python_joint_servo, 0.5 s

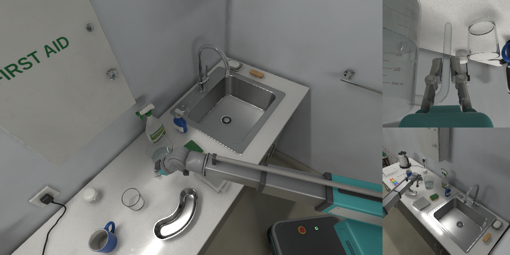R joints -67 160 162 9 -52 -20, 392 859 1049, 13 62 -77, -99 14 -6, 11. Torso joints 701. Camera 2 668 1864, 60 2 -80, -10 -99 -10
arm.servo_j([-1.167, 0.160, 0.162, 0.157, -0.899, -0.345])
arm.gripper.move(0.011)
torso.move(0.701)

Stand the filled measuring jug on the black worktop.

arm.servo_j([-1.166, 0.160, 0.162, 0.155, -0.890, -0.350])
arm.gripper.move(0.000)
torso.move(0.679)
